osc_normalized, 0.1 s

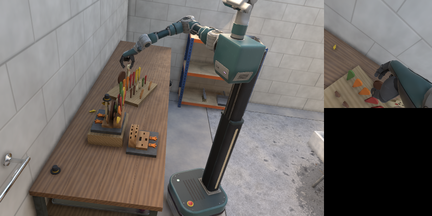R 478 -536 225, 2 2 -100, 90 -44 1, 33, tips 15 23 124, 24 70 126, 6 71 126, -10 41 66, -22 39 59. Base. Camera 907 1035 960, -36 -76 -54, -93 35 13

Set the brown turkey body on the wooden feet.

[0.003, -0.147, -0.053, -0.004, 0.002, -0.091, 0.33, 0.000, 0.000, 0.000, 0.000, 0.000, 0.000, 0.000, 0.000, 0.000, 0.000, 0.000, 0.000, 0.000, 0.000, 0.000, 0.000, 0.000, 0.000]
